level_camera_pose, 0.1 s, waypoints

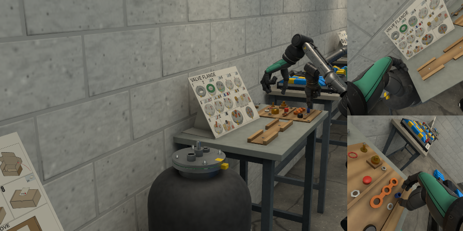R 702 513 2110, 1 100 0, 39 0 92, 30, tips 15 24 125, 23 69 125, 6 69 126, -10 40 66, -21 39 59. L 400 336 1611, 1 100 0, 81 -1 -59, 44, tips 15 -17 125, 24 -76 125, 6 -77 125, -10 -40 66, -22 -39 60. Base. Camera 567, -1 26 97, 100 3 0
R676628777501600500539500592030t500500500i500500500m500500500r500500500l500500500 L600584653501600500581499441044t500500500i500500500m500500500r500500500l500500500 B500500500

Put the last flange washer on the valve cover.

R675634778500600500539500592029t500500499i500499500m500501499r500499499l501500499 L600584653501600500580500440044l500500499
